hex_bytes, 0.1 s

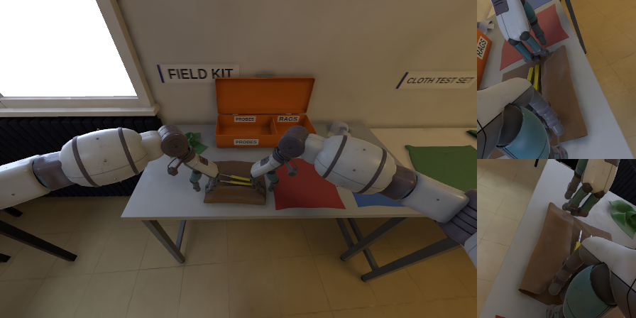R 114 588 417, 23 97 -6, -94 24 26, 16, tips 22 40 153, 30 76 154, 6 77 154. L -144 582 413, -23 97 -7, -94 -24 -24, 20, tips 21 -38 154, 30 -78 155, 6 -78 154. Base. Head 0 45. Camera 1447, 0 71 71, 100 0 0

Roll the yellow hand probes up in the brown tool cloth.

7FF804810800800800D668008008008008008008008008008007FB81F800800800D58800800800800800800800800800800800800800800
